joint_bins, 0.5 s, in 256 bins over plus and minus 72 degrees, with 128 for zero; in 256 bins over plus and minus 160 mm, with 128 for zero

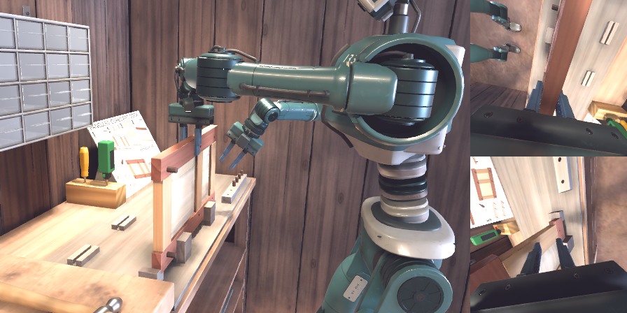R joints 24 65 -40 129 37 -74 -35, 437 -285 955, 55 -1 -83, -83 1 -55, 30. L joints 91 -3 -91 64 91 -90 -24, 495 -74 1035, 0 0 -100, 100 -2 0, 24. Torso joints 465. Base. Camera 191 906 1279, 18 -95 -24, -98 -20 5

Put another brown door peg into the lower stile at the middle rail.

133 141 132 94 172 134 87 70 128 128 128 128 128 128 128 1 128 128 128 128
